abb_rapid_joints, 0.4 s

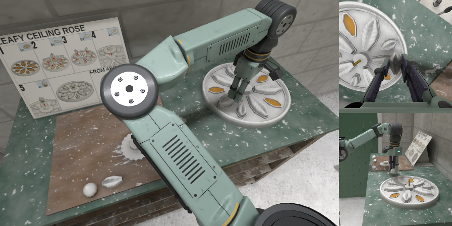R joints -34 112 76 109 64 95 74, 617 -188 118, 0 1 -100, -45 89 1, 29. Torso joints 617. Base. Camera 296 145 553, 57 -15 -80, -29 -96 -2
MoveAbsJ [-33.9,112.4,76.3,109.5,64.5,95.0,74.1], vmax, fine, tool0;
g_MoveTo 29.0;
Set_torso [617.3];
Set_base [0.0,0.0,0.0];

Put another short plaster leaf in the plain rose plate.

MoveAbsJ [-17.4,111.8,79.5,101.0,66.5,95.6,61.1], vmax, fine, tool0;
g_MoveTo 0.0;
Set_base [-0.2,0.1,0.0];
